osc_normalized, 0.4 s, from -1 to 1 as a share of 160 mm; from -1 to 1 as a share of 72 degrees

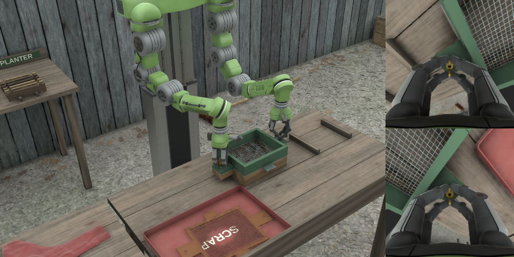R 503 -136 95, 0 0 -100, 67 -75 0, 0, tips 19 -7 146, 18 8 146, -18 7 146, -18 -7 146. L 503 198 94, 0 0 -100, -56 -83 0, 0, tips 18 7 147, 18 -8 147, -18 -7 146, -18 7 146. Base. Camera 1670 -1000 1150, -72 45 -52, 56 83 -5

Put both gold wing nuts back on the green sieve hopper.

[-0.002, -0.002, -0.017, 0.000, 0.000, 0.000, 1.00, 0.000, 0.000, 0.000, 0.000, 0.000, 0.000, 0.000, 0.000, 0.000, 0.000, 0.000, 0.000, -0.001, 0.000, -0.015, 0.000, 0.000, 0.000, 0.99, 0.000, 0.000, 0.000, 0.000, 0.000, 0.000, 0.000, 0.000, 0.000, 0.000, 0.000, 0.000, 0.000, 0.000, 0.000]
